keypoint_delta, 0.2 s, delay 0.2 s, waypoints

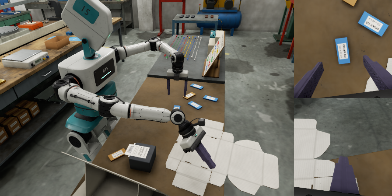R 239 754 617, 54 74 -39, -59 0 -81, 0. L 160 758 1218, 0 100 1, 97 0 -26, 96. Base. Camera 1700, -3 54 84, 100 5 0

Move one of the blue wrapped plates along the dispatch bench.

R500540500 L500539499500500500501501503 B500500500
